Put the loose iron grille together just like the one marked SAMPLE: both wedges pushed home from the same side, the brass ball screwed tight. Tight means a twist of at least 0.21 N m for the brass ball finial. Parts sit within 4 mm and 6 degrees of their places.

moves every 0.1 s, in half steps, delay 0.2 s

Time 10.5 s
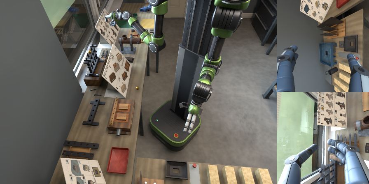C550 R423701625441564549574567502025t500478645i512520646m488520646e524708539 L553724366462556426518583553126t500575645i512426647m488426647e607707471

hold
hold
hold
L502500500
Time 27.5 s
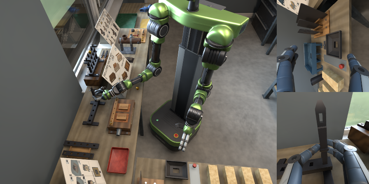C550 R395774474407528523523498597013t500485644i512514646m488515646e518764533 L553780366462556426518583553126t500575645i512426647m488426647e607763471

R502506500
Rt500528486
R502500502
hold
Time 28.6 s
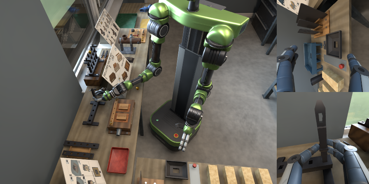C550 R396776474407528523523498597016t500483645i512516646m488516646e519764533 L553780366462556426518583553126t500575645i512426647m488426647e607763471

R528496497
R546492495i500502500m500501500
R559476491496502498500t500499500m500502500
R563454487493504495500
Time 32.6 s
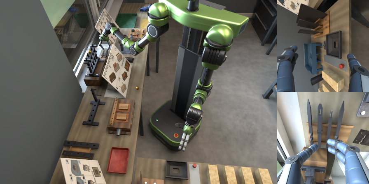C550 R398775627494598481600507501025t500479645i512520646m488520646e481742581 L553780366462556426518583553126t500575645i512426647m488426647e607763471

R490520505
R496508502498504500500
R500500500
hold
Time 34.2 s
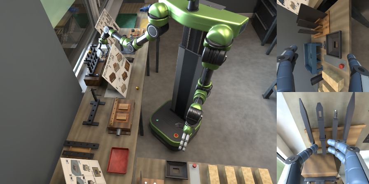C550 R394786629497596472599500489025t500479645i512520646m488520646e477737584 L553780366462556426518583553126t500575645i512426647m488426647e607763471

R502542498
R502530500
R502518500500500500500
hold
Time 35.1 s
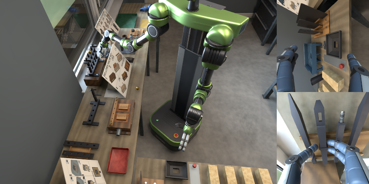C550 R394796629497596473599500489024t500479645i512519646m488520646e476737584 L553780366462556426518583553126t500575645i512426647m488426647e607763471

R504506500t500504500i500497501m500495500
Rt500504500i500502501m500501500
Rt500505498i500497499m500496498
R502504500t500517492i500487495m500486494
R504498500t500527484i500477489m500476489
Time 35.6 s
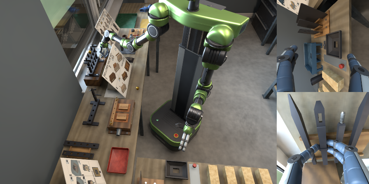C550 R394796629497596473599500489017t500483646i512517647m488517647e476737584 L553780366462556426518583553126t500575645i512426647m488426647e607763471

R504488500t500530482i500475488m500474488
R504474500i500475488m500474488
R504454498t500523488i500479491m500477490
R504434498t500521489m500478490
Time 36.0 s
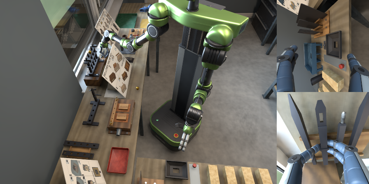C550 R394796629498596473599499489013t500486643i512516646m488516646e476737584 L553780366462556426518583553126t500575645i512426647m488426647e607763471

R510414497506500503500t500524487i500477490m500475489
R516398496515502504500t500527484i500474488m500473487
R525378493525502509500
R535364488536504512500
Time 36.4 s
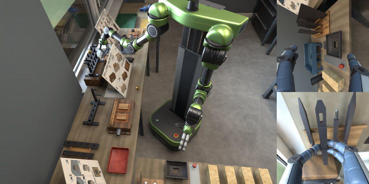C550 R395785629496597475599501489013t500486643i512516646m488516646e477738583 L553780366462556426518583553126t500575645i512426647m488426647e607763471

R542354479544504515500t500527485
R547352467550504517500
R547358449552502518500
R546366428553500520500
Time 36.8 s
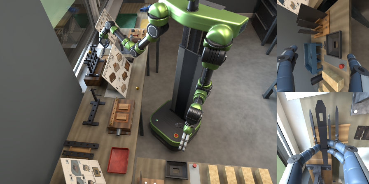C550 R400761627488599498599512488013t500486643i512516646m488516646e482745576 L553780366462556426518583553126t500575645i512426647m488426647e607763471

R542382407553498520500
R538396389551496521500
R530418372547492521500
R523434359543488521500
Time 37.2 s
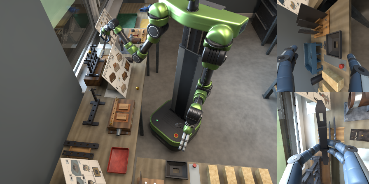C550 R407739615475592529596527495013t500486643i512516646m488516646e487752565 L553780366462556426518583553126t500575645i512426647m488426647e607763471

R512454352541484522500
R501466347536482520500
R489480346532482519500
R481488345530482517500
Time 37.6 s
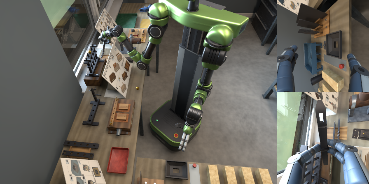C550 R410728591461578550591539510013t500486643i512516646m488516646e496759550 L553780366462556426518583553126t500575645i512426647m488426647e607763471

R477494346526480515500
R477492346522476514500
R481488347513470511500
R485482347509466507500
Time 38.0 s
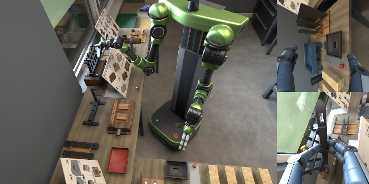C550 R406726563448563557585545528013t500486643i512516646m488516646e507763539 L553780366462556426518583553126t500575645i512426647m488426647e607763471

R489480348504464504500
R493478348502464502500
R503478349500464500500
R513478348500466500500
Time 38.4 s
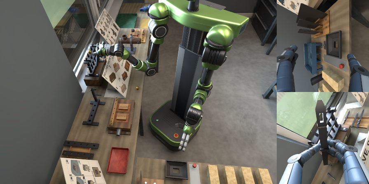C550 R403723536435557549576546547013t500486643i512516646m488516646e509763534 L553780366462556426518583553126t500575645i512426647m488426647e607763471

R526482348502468502500
R534486351505468506500
R542500354509464509500t500526486i500474487
R547516358513460511500
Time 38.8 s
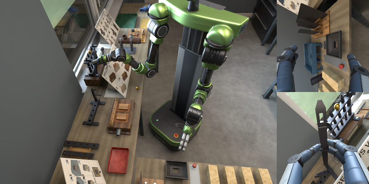C550 R405720508426556536564546562013t500486643i512516646m488516646e507762528 L553780366462556426518583553126t500575645i512426647m488426647e607763471

R545538362519458512500
R538556369523458512500
R522574375527462511500
R507588379529468511500
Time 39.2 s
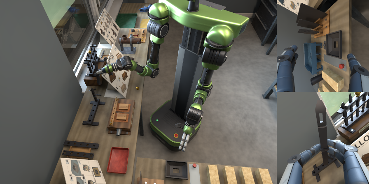C550 R413724483415548522545542579013t500486643i512516646m488516646e513763527 L553780366462556426518583553126t500575645i512426647m488426647e607763471

R487596381529476511500
R475600382529482511500
R465598381529488509500
R463596383531490507500
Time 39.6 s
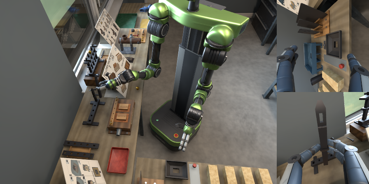C550 R413739461409539514527529592013t500486643i512516646m488516646e517763529 L553780366462556426518583554126t500575645i512426647m488426647e607763471

R463590387531492505500
R466582395528492503500
R472570409527492503500
R477558422522494502500
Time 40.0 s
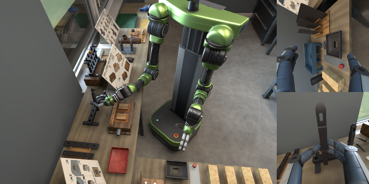C550 R407756440406531516521513597013t500486643i512516646m488516646e511761519 L553780366462556426518583554126t500575645i512426647m488426647e607763471

R484542445516496500500
R490524467510498501500
R496512484
Rt500525487i500473486m500473486
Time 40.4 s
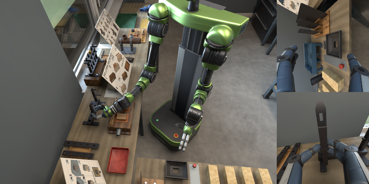C550 R404766426405527517518500598013t500486643i512516646m488516646e506757508 L553780366462556426518583554126t500575645i512426647m488426647e607763471

hold
hold
hold
hold
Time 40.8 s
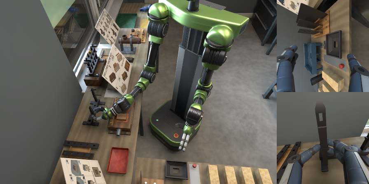C550 R403767425405527517517499599013t500486644i512516645m488516646e505756506 L553780366462556426518583554126t500575645i512426647m488426647e607763471

hold
R500496504
R501496506
hold
R500498504
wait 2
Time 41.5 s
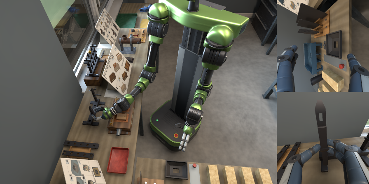C550 R403767425405527517517499598013t500486644i512516645m488516646e505756506 L553780366462556426518583554126t500575645i512426647m488426647e607763471

R496496500
R490496503
R476496505
R464498506500502500500
R454496505
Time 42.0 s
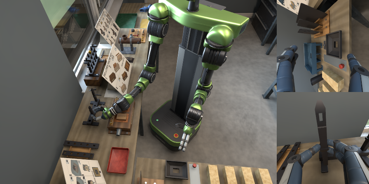C550 R402767425405527517517499598013t500486644i512516645m488516646e504756506 L553780366462556426518583554126t500575645i512426647m488426647e607763471

R451498507500504500500
R456500507
R466502506
R480508504
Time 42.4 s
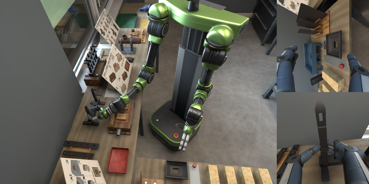C550 R395767426406527518519499598013t500486644i512516645m488516646e500754504 L553780366462556426518583554126t500575645i512426647m488426647e607763471

R490510503
R496512502
R500512502
R502510502
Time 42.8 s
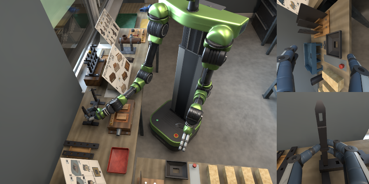C550 R390769426406527519519499598013t500486644i512516645m488516646e498753502 L553780366462556426518583554126t500575645i512426647m488426647e607763471

R502510502
R502506502
R500504502
hold
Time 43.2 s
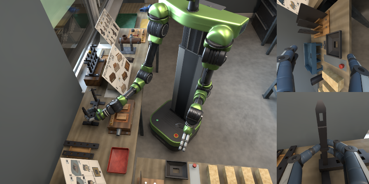C550 R389771426406527519519499598013t500486644i512516645m488516646e498753502 L553780366462556426518583554126t500575645i512426647m488426647e607763471

hold
hold
R502502502
R502506502
R502512502
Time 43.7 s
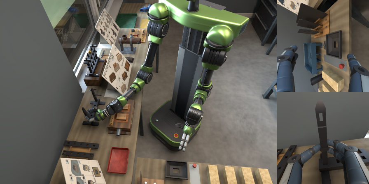C550 R389772426406527519519499598013t500486644i512516645m488516646e498753502 L553780366462556426518583554126t500575645i512426647m488426647e607763471

R502516502
R502516502
R502514502
Rt500525488i500473485
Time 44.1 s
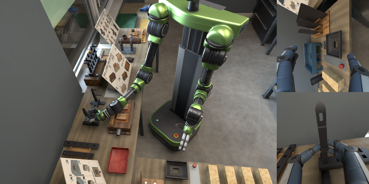C550 R389774426406527519519499598013t500486644i512516645m488516646e497753502 L553780366462556426518583554126t500575645i512426647m488426647e607763471

hold
hold
hold
R500502504t500520491i500480490m500480491
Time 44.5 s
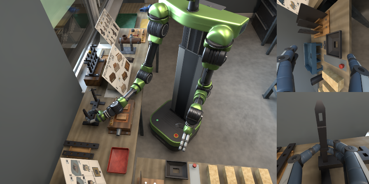C550 R390776426406527519519499598013t500485644i512515645m488515645e497753502 L553780366462556426518583553126t500575645i512426647m488426647e607763471

R502502504t500507498i500493498m500493498
Rt500499500i500501500m500501500
R504502502t500498500i500502500m500502500
R508502501t500498500i500502500m500502500
R514500500
R530496499m500501500
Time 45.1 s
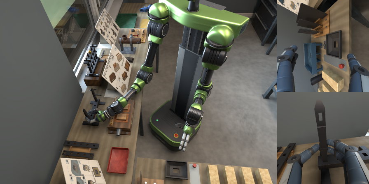C550 R390776426406527519519499598017t500483645i512517646m488517646e498753502 L553780366462556426518583554126t500575645i512426647m488426647e607763471

R548492497
R569484504498504500500
R581478523496508498500t500499500m500501500
R588466553493514495500t500498500i500502500m500502500
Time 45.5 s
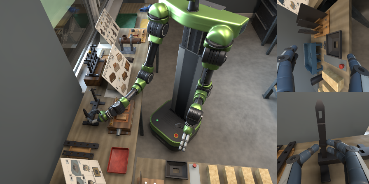C550 R394776426406527519519499598019t500482645i512518645m488518646e500754503 L553780366462556426518583554126t500575645i512426647m488426647e607763471

R590458583489520493500t500497501i500502501
R588450607487524491500i500502501m500502501
R588448619487526489500i500502501
R584446626489528487500t500499500
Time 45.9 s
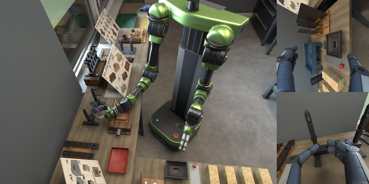C550 R409772433408531524526502597022t500480645i512519646m488519646e509759512 L553780366462556426518583554126t500575645i512426647m488426647e607763471

R583448630489530487500
R579452632489532489500
R575456635491534489500
R570460639491536491500
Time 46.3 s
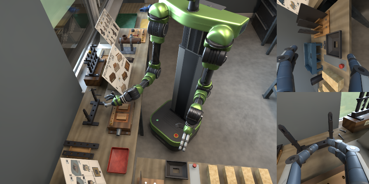C550 R424763455415540535540507591025t500479646i512520647m488521647e518763526 L553780366462556426518583553126t500575645i512426647m488426647e607763471

R566464642493538491500
R558472646495540490500
R551478649495542492500
R541486652497544494500
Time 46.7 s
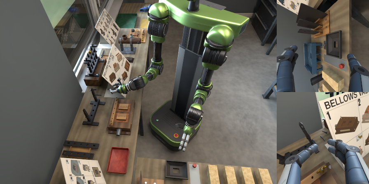C550 R437756479426547548558509581025t500478645i512521647m488521647e525764538 L553780366462556426518583553126t500575645i512426647m488426647e607763471

R535492655500546496500
R529496658504548496500
R525500658506550495500
R523504658508554495500
